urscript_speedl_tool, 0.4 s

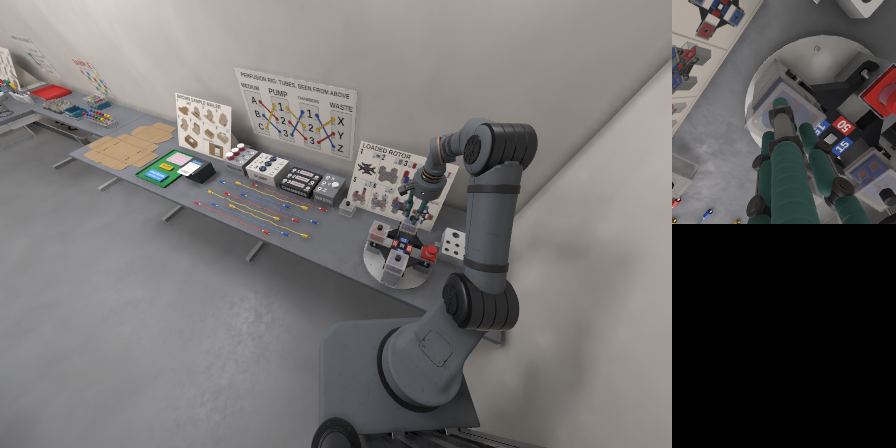R 299 668 551, -1 100 0, 84 1 -55, 31. Base. Camera 1632, 0 79 61, 100 0 0

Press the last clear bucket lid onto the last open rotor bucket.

speedl(in_tool([0.001, -0.035, -0.094, 0.00, 0.00, 0.00]), a=5)
rq_move(193)
set_base([0.000, 0.000, 0.000])
